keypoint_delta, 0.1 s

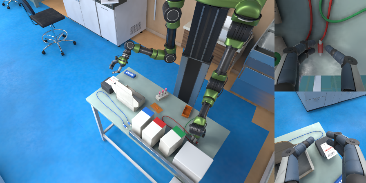R -202 1063 1114, -74 65 -18, -39 -18 90, 30, tips 0 -24 145, 12 23 146, -12 23 146. L 437 1320 620, -1 100 -5, 79 4 61, 24, tips 0 21 146, 12 -20 147, -12 -20 147. Base. Camera 2206, 0 77 64, 100 0 0

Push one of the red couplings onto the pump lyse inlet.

R500500500501501496498499504t500500500i500500500m500500500 L500512500496500498503500504t500497500i500502500m500502500 B500500500
